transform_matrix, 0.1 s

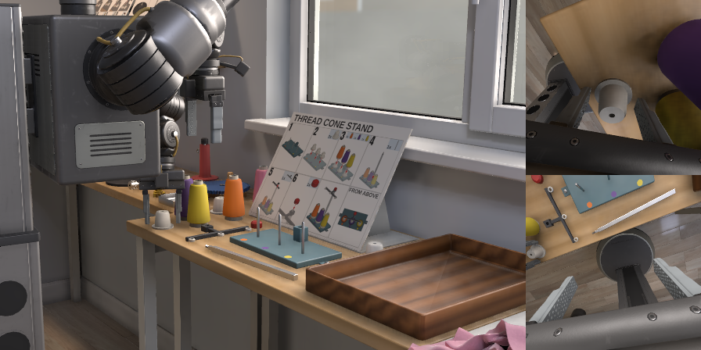R 313 46 270, 0 0 -100, 0 -100 0, 110. L 332 332 20, -7 -19 -98, 92 -38 1, 64. Base. Camera -324 -1345 482, 48 86 -19, 87 -49 1
right matrix: 1.000 0.001 0.000 0.313 0.001 -1.000 0.000 0.046 0.000 0.000 -1.000 0.270; gripper: 0.110
left matrix: 0.375 0.924 -0.074 0.332 0.904 -0.382 -0.194 0.332 -0.208 0.006 -0.978 0.020; gripper: 0.064
base: 0.000 0.000 0.000

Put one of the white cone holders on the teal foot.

right matrix: 1.000 0.001 0.001 0.313 0.001 -1.000 0.000 0.046 0.001 0.000 -1.000 0.270
left matrix: 0.375 0.924 -0.074 0.332 0.904 -0.382 -0.194 0.332 -0.208 0.006 -0.978 0.021; gripper: 0.024
